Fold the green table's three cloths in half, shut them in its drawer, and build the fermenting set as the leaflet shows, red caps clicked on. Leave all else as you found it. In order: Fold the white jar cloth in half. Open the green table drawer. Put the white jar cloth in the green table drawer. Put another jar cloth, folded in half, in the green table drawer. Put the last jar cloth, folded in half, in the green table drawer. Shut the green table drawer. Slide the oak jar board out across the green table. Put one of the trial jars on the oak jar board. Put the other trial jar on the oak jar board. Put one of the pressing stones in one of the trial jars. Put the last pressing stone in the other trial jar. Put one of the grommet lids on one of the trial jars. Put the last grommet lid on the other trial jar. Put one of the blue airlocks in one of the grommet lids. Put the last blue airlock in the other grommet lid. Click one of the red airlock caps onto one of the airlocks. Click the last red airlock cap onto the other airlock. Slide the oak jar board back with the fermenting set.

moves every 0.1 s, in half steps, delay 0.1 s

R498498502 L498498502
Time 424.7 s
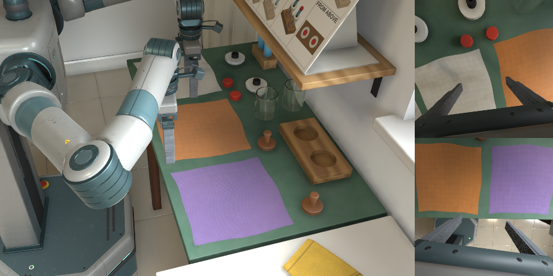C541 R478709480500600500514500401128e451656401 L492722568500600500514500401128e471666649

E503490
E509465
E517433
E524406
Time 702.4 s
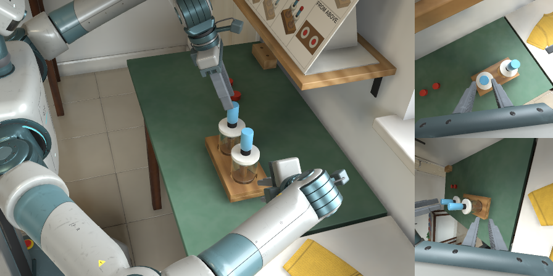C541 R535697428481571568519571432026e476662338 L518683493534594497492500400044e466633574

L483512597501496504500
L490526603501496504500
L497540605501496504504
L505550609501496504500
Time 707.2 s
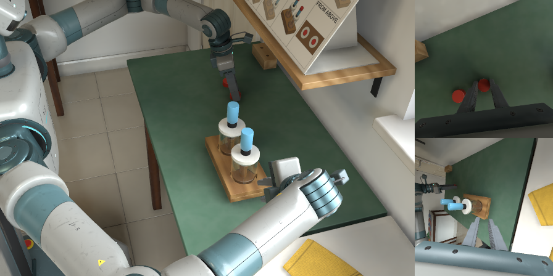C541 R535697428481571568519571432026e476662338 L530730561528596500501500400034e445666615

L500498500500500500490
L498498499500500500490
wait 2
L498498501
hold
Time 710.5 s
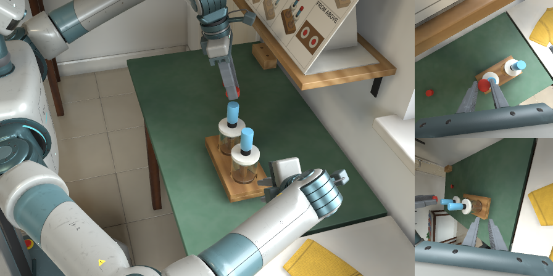C541 R535697428481571568519571432026e476662338 L522681496527596497488500401034e467634573

L524490386499508498500
L518496406
L513500427501504498500
L510506447501504498500
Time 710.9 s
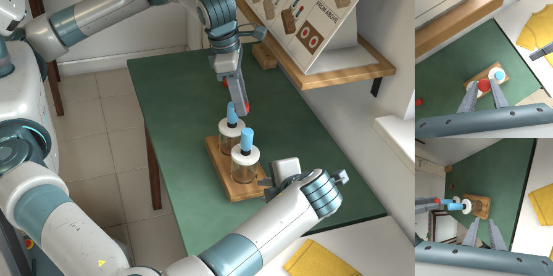C541 R535697428481571568519571432026e476662338 L526680478527596496484500401034e472632556

L510508455
L509510457
L509510459498502499500
L504506468
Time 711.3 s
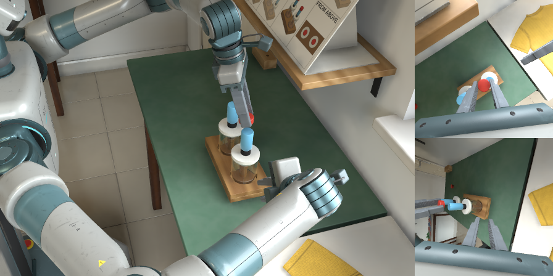C541 R535697428481571568519571432026e476662338 L528681468527596495482500402034e474633546

hold
hold
hold
hold
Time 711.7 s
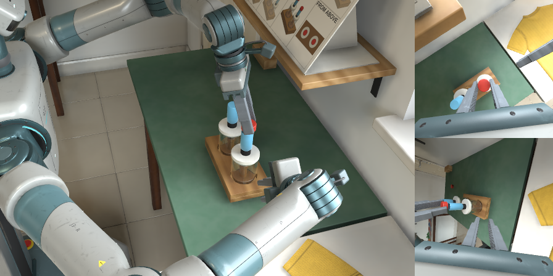C541 R535697428481571568519571432026e476662338 L529682465527596495482500402034e474633544

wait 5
L497502503
L497504503
L497506503
L496506501
L496504501
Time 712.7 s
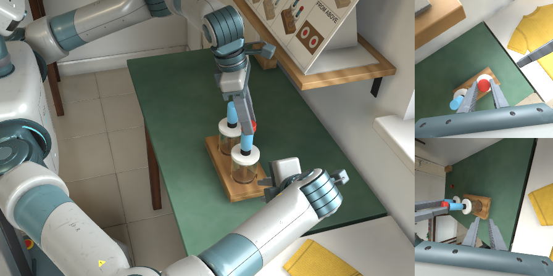C541 R535697428481571568519571432026e476662338 L529683465527596495482500402034e474634544

hold
hold
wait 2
L498502501
L498504501
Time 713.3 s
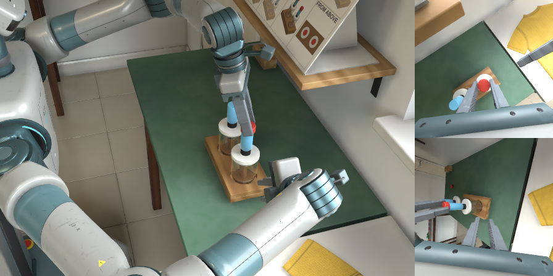C541 R535697428481571568519571432026e476662338 L529684465527596495482500402034e474634545

L498508501
L498508501
hold
hold
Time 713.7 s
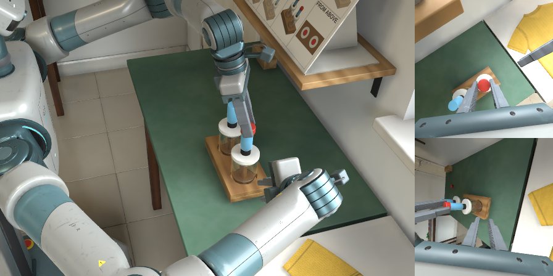C541 R535697428481571568519571432026e476662338 L529685465527596495482500402034e475635545

hold
hold
L498504501
L498508501
hold
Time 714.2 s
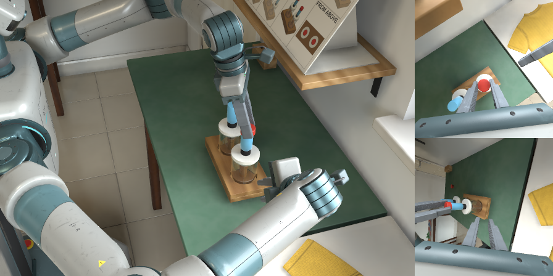C541 R535697428481571568519571432026e476662338 L529686465527596495482500402034e475635545

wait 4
L498504501
L498508501
L498510501
hold
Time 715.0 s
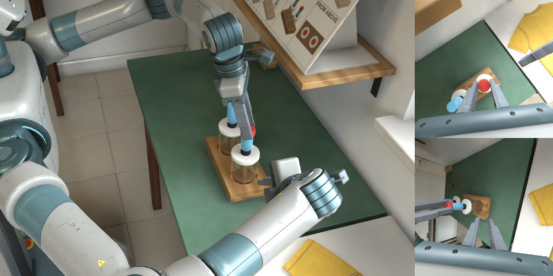C541 R535697428481571568519571432026e476662338 L529686465527596494482500402034e475636545

hold
L498512501
L498514501
L498516501
L498518501
hold
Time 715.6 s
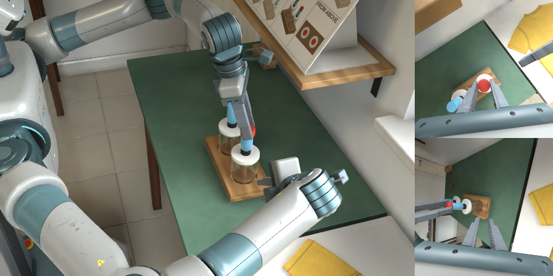C541 R535697428481571568519571432026e476662338 L529687465528596494482500402034e475636545

hold
L498522501
L498526501
hold
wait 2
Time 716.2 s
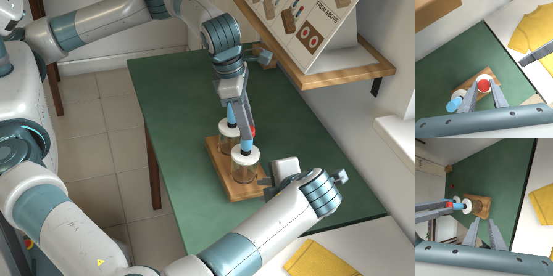C541 R535697428482571568519571432026e476662338 L529687465528596494482499402034e475636546

L499532502
L499536502
hold
hold
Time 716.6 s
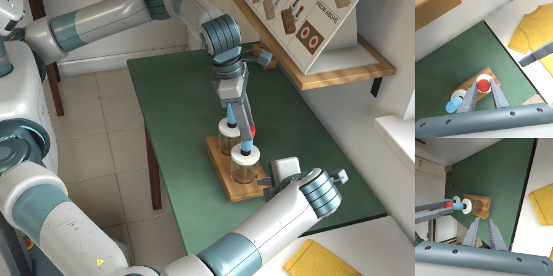C541 R535697428482571568519571432026e476662338 L529688465529596494482499402035e475637546

hold
hold
L498520501
L498512501e502500492
L498506501
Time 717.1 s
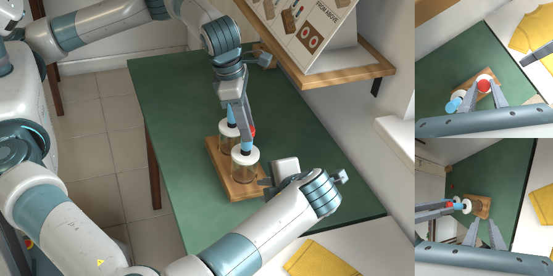C541 R535697428481571568519571432026e476662338 L529688465528596494482500402034e475637546

L498500501
L498498501
hold
hold
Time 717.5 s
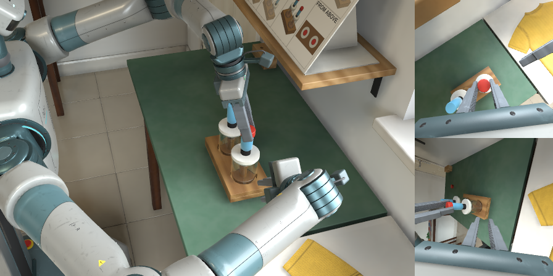C541 R535697428481571568519571432026e476662338 L529688465527596494482500402034e475636545

hold
L498494501
L498490501
hold
hold
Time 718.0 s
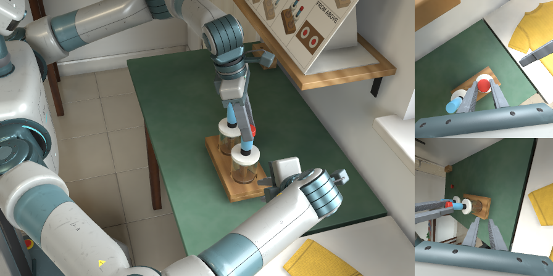C541 R535697428481571568519571432026e476662338 L529687465527596495482500402034e475636545

hold
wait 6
L498504501
L498510501
L497510503
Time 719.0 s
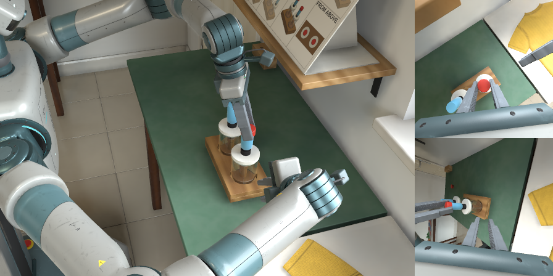C541 R535697428481571568519571432026e476662338 L529687465527596495482500402034e475636545

hold
hold
hold
L498504501502500501518
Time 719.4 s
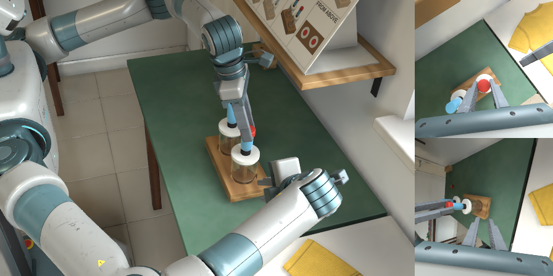C541 R535697428481571568519571432026e476662338 L529688465528596494482499402034e475636546

hold
hold
hold
hold
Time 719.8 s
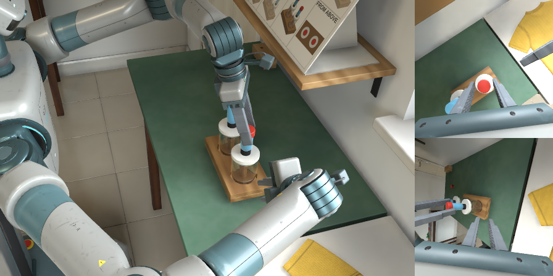C541 R535697428481571568519571432026e476662338 L529689465527596495482500402052e475636545

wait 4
L497498503
hold
hold
L491480504
L486462505
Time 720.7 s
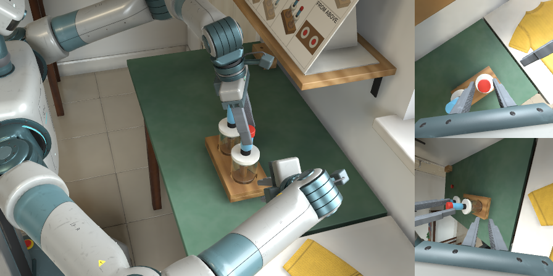C541 R535697428481571568519571432026e476662338 L529688466527596495482500402052e475636545

L482448504
L479446511
L474460545500498500500
L468478583500496500500e482488578
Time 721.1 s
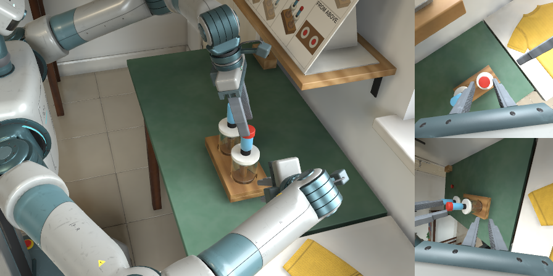C541 R535697428481571568519571432026e476662338 L526681467527596495482500402052e473632547

L466490615500492500500
L462498629500492500500
L461500632499492502500
L461500632499492502500
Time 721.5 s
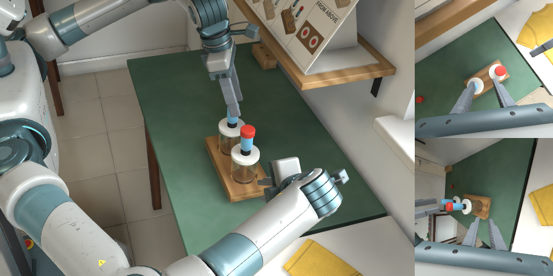C541 R535697428481571568519571432026e476662338 L521680486528596496486500401052e469632566

L461500632499492502500e455510616
L461502632499492502500
L470516631501492502500
L482532625502492501500
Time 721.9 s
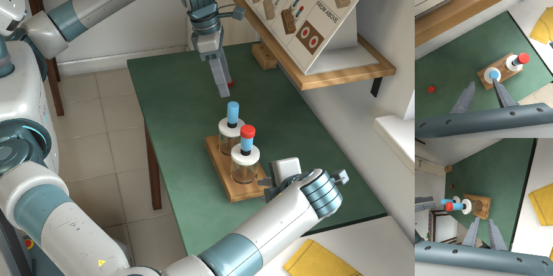C541 R535697428481571568519571432026e476662338 L516680504528596496489499401052e463633580

L491544622502494501500
L496550619500494500500
L496550619500494500500
L496550619500494500500e448542581
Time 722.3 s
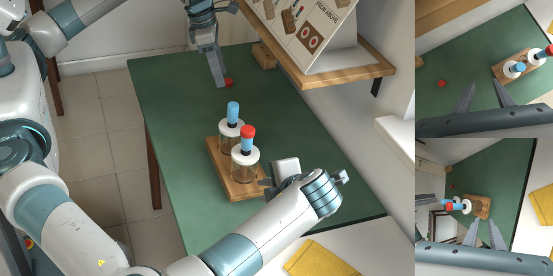C541 R535697428481571568519571432026e476662338 L515687524528596498493500400052e456639596

L496550617502494501500
L496550617502494501500
L496550617500492500500
L498552617
